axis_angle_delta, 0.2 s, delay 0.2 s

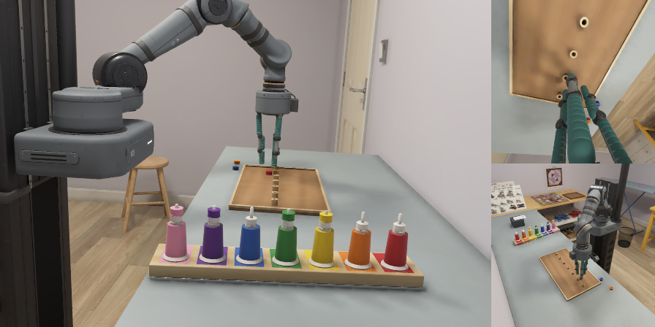R 438 401 53, 1 0 -100, -50 -87 -1, 33. Base. Camera 431 -923 335, -5 97 -22, 100 6 5

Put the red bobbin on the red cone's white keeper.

position: 0.0 -0.3 -1.7; rotation: 0.93 -0.33 -0.12 0.1
base: 0.0 0.0 0.0
